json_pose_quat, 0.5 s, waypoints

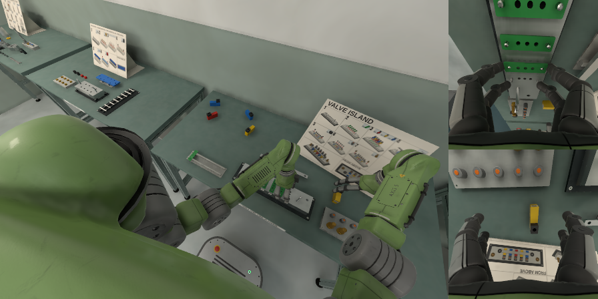R 567 -303 100, 0 0 -100, 0 100 0, 126, tips 18 -74 147, 18 74 147, -18 74 147, -18 -74 147. L 464 -59 56, -2 -31 -95, 100 0 -2, 67, tips 18 45 147, 18 -38 147, -18 -30 146, -18 33 146. Base. Camera 95 36 762, 49 30 -82, 52 -86 0
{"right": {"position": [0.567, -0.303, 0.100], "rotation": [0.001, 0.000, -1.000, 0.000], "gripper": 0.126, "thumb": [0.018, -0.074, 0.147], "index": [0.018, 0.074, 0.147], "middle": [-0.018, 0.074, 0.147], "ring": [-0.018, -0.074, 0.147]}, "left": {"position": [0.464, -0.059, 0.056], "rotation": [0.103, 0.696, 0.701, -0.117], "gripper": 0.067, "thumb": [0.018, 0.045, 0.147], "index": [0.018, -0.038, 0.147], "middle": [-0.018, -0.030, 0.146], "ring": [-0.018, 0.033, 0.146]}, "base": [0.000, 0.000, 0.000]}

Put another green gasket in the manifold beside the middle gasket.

{"left": {"position": [0.464, -0.060, 0.055], "rotation": [0.102, 0.696, 0.701, -0.119], "gripper": 0.079, "thumb": [0.018, 0.053, 0.146], "index": [0.018, -0.046, 0.147], "middle": [-0.018, -0.039, 0.146], "ring": [-0.018, 0.043, 0.146]}}
